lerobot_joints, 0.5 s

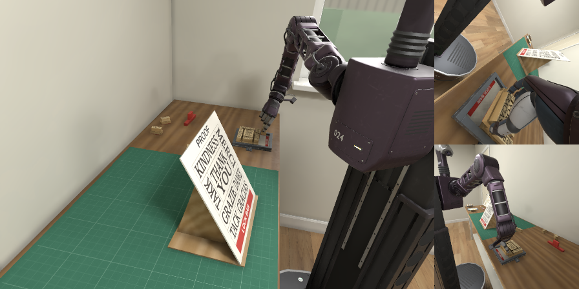R joints 33 115 -129 86 30 64 -17, 34 -519 867, 30 -17 -94, 50 86 0, 41, tips 13 2 104, 13 75 106, 6 37 55, -9 35 49, -18 34 45. Torso joints 670. Base. Camera 610 432 1363, -31 -82 -48, -94 32 7
{"j1.pos": 33.5, "j2.pos": 115.5, "j3.pos": -129.3, "j4.pos": 86.4, "j5.pos": 30.3, "j6.pos": 63.5, "j7.pos": -16.6, "grip.pos": 51, "thumb_x.pos": 13.2, "thumb_y.pos": 2.2, "thumb_z.pos": 104.2, "index_x.pos": 13.2, "index_y.pos": 75.4, "index_z.pos": 105.6, "middle_x.pos": 5.5, "middle_y.pos": 36.8, "middle_z.pos": 55.5, "ring_x.pos": -8.7, "ring_y.pos": 35.3, "ring_z.pos": 49.3, "little_x.pos": -18.3, "little_y.pos": 34.1, "little_z.pos": 44.9, "t1.pos": 669.5, "forward.pos": 0.0, "left.pos": 0.0, "turn_left.pos": 0.0}

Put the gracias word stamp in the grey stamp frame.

{"j1.pos": 37.9, "j2.pos": 112.7, "j3.pos": -135.0, "j4.pos": 84.4, "j5.pos": 33.1, "j6.pos": 64.9, "j7.pos": -19.3, "grip.pos": 33, "thumb_x.pos": 13.8, "thumb_y.pos": 8.2, "thumb_z.pos": 104.4, "index_x.pos": 12.7, "index_y.pos": 68.9, "index_z.pos": 105.2, "middle_x.pos": 5.5, "middle_y.pos": 36.7, "middle_z.pos": 56.2, "ring_x.pos": -8.8, "ring_y.pos": 35.5, "ring_z.pos": 49.1, "little_x.pos": -17.5, "little_y.pos": 33.5, "little_z.pos": 45.4, "t1.pos": 669.5, "forward.pos": 0.0, "left.pos": 0.0, "turn_left.pos": 0.0}
